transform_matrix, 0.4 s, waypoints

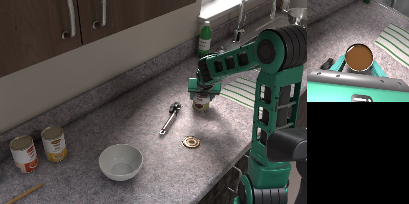R 707 -378 44, 36 -50 -79, -82 -58 0, 74. Camera 80 663 853, 54 -62 -57, -74 -67 2
matrix: 0.456 -0.816 0.356 0.707 -0.641 -0.578 -0.504 -0.378 0.617 0.001 -0.787 0.044; gripper: 0.074

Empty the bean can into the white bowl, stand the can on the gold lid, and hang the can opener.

matrix: 0.473 -0.800 0.369 0.706 -0.629 -0.600 -0.494 -0.368 0.616 0.001 -0.788 0.094; gripper: 0.062
